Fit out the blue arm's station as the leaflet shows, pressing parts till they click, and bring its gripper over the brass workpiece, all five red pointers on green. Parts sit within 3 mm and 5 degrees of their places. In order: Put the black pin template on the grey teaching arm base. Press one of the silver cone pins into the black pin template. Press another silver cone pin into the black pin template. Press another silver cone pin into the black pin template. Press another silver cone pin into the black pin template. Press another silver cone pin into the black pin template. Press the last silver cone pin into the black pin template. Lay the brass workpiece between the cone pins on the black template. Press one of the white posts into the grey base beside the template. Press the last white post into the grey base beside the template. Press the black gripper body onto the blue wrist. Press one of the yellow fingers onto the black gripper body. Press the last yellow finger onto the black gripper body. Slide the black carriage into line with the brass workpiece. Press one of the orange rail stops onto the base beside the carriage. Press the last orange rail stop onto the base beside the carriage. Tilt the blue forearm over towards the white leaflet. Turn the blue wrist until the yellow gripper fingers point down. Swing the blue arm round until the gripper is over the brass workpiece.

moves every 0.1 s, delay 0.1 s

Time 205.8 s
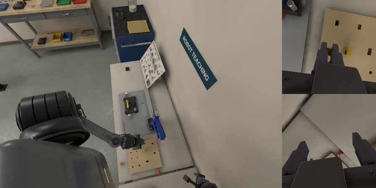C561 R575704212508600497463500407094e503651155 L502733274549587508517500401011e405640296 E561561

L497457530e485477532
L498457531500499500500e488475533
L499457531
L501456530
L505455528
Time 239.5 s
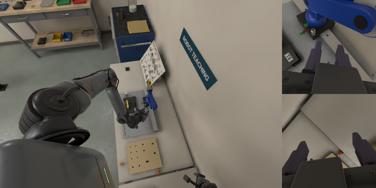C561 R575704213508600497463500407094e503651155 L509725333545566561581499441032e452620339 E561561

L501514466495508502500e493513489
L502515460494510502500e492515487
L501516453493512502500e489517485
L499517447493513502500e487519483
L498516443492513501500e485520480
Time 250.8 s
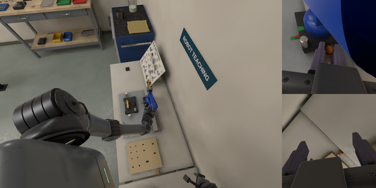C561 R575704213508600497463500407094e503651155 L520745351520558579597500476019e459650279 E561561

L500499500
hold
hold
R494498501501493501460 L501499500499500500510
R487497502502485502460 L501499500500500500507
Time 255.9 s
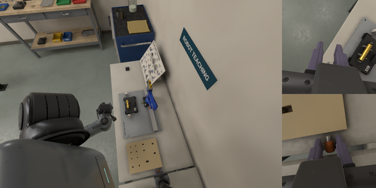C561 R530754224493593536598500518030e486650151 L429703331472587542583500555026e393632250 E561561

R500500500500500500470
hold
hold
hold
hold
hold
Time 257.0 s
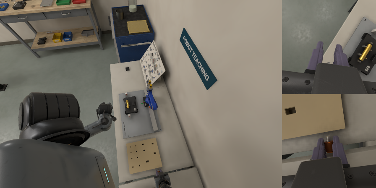C561 R530749224493593536598500518019e484649150 L429703331472587542583500555026e393632250 E561561

R500482501503494495500
R500486501504489492500
R499487502505486490500
R498487503505486489500
R496488503505486488500
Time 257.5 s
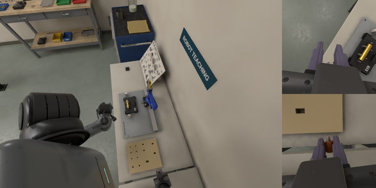C561 R530741225498591540594488532019e482647143 L429703331472587541583500555026e393632250 E561561

R495489503505486488500
R493490503504487488500
R493490504504487488500e498493485
R491491504504487487500
R490493504504487487500
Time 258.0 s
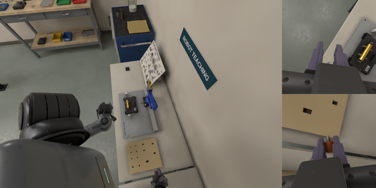C561 R526735227507587549575463554019e482644133 L429703332472587542583500555026e393633250 E561561

R490494504503487487500
R490495505502488487500
R490496506502488486500
R489497505502488486500
R489497504502488486500
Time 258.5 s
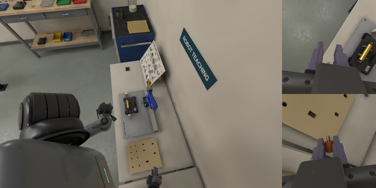C561 R520732229516581556548444567019e482641127 L429703332472587542583500555026e393632250 E561561

R489498505502488486500
R489499505501489486500
R489500505501489485500
R489500505501489485500
R489500506501489485500
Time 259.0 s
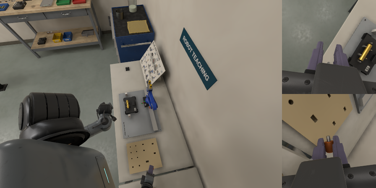C561 R514731232524574563515433573019e482640125 L429703331472587542583500555026e393632250 E561561

R489501506500490485500
R489502506499490485500e495502505
R490502505499490484500e495502506
R490502505499491484500
R490503505499491484500
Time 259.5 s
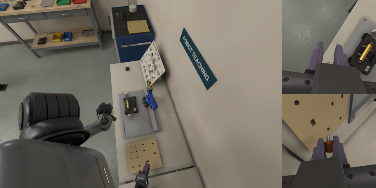C561 R509732235532566568481435573019e481640127 L429703332472587542583500555026e393633250 E561561

R490504506499491484500
R490504505499491484500
R490505505498492484500
R491506505498492484500
R492506506498492484500
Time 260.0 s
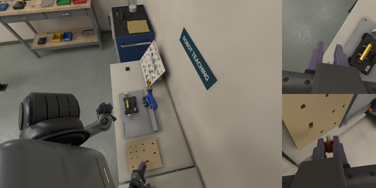C561 R503734238540557572450447569019e480642132 L429703331472587542583500555026e393632250 E561561

R493506505497493483500
R493507506497493483500
R493508506497493483500
R495509505496494483500
R496509505496495483500
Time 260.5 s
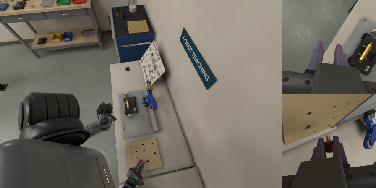C561 R499738241546547575427471563019e479646141 L429703331472587542583500555026e393632250 E561561

R497509505496495483500
R499510505496495484500
R501510504496495485500
R501506503497497491500
R500502501499499497500
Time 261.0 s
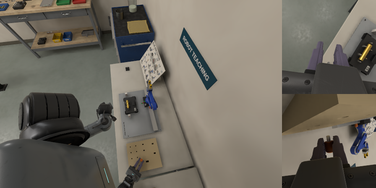C561 R499743244552538577417499556019e477648157 L429703332472586542583500555026e393632250 E561561

hold
hold
R502504501
R502508500501501500500
R501509500
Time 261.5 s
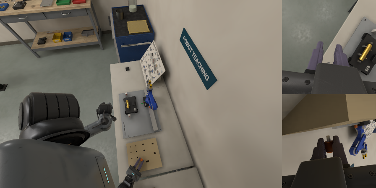C561 R499745244552537577417500556019e477648160 L429703331472587542583500555026e393632250 E561561

R500507501
R500505500
R500504500
hold
R500501500
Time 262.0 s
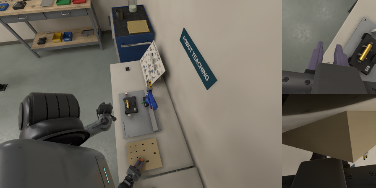C561 R499748244553537577418500557019e476648167 L429703331472587542583500555026e393632250 E561561

R500501499
hold
hold
R500501500
hold
R500501501
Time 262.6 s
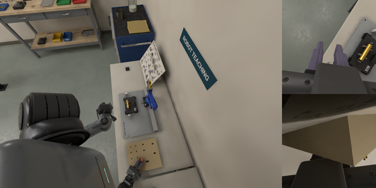C561 R499748244553537577418500557019e476648168 L429703331472587542583500555026e393632250 E561561

hold
hold
R500500500
hold
hold
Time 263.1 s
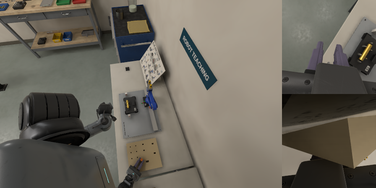C561 R499748244553536577418500557019e476648168 L429703331472587542583500555026e393632250 E561561

hold
R500500500500500500512 L508498488498506499506
L518496475496513499500
L522499468496516499500
L524502467496517499500
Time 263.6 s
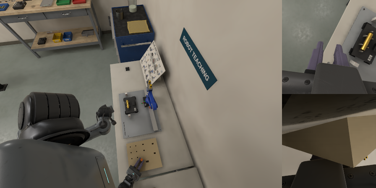C561 R499748244553537577418500557019e476648168 L434702324478588541590502544026e391630247 E561561

L525505465496517499500e489487492
L525506465496517498500
L525507466497518498500
R499499499 L524508466497518498500
R494496492 L524508465498518498500
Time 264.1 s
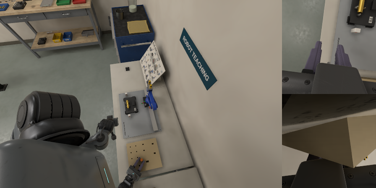C561 R499748244553537577418500557031e476648168 L448706306494591540599501512032e386624243 E561561

R490491484 L524508466498518498500
R493478480e506500454 L523508467499517498500
R498465482e518498442 L522508469499516498500
R505457480 L523509468499516498500
R511455479 L523510467500517498500
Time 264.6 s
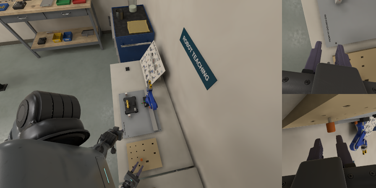C561 R496736235553537577418500557031e479648149 L460710288510592537598498480032e384621241 E561561

R519455477 L524511466501517498500e502504504
R526458478 L525511467501517498500
R531461478 L525511467502518498500
R534463477 L524512466502518497500
R537466477 L523513466502517497500
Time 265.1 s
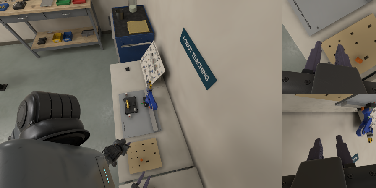C561 R509714223552537576418499557031e494639121 L474716269525591534586496449032e386623242 E561561

R539469478 L523513468503517497500
R542472478 L523515468504518497500
R543474477 L522516468504518497500
R545479477 L522518469504517497500
R545484477 L521521470505516497500
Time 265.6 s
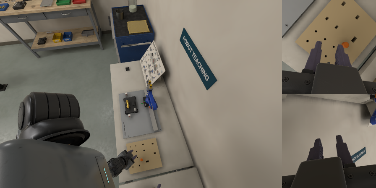C561 R531698210553537577418500557031e512626105 L486724251540587529564496423032e391629244 E561561

R541498480 L518524475505516497500
R534513484 L513527481505515497500
R520515491 L506520491504510497500
R507507496 L502508496501504499500
hold
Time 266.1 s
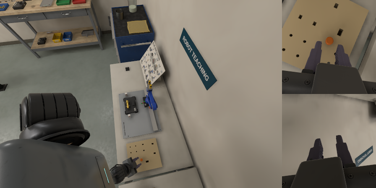C561 R548700201553537577418500557031e522618100 L494736241552582526544501410032e400636246 E561561

hold
hold
hold
L507513504
L514524507
L516522507500500499500
